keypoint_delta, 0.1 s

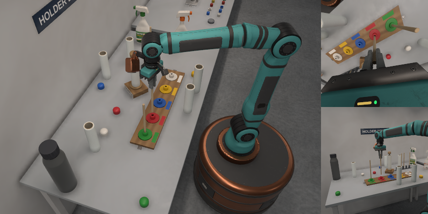R -31 888 937, 0 100 0, -57 0 -82, 10. Base. Camera 1145, 1 74 67, 100 -1 0

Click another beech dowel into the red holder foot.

R500514498494500491505500508 B500500500
